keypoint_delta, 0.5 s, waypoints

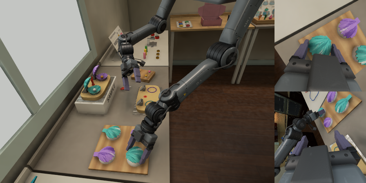R -63 478 699, 12 54 -83, -63 69 36, 94. L -57 645 408, -45 80 -38, -66 -1 75, 77. Base. Camera 690, -5 60 80, 100 8 0

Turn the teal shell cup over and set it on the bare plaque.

R500500500 L507471508502501514466487501 B500500500
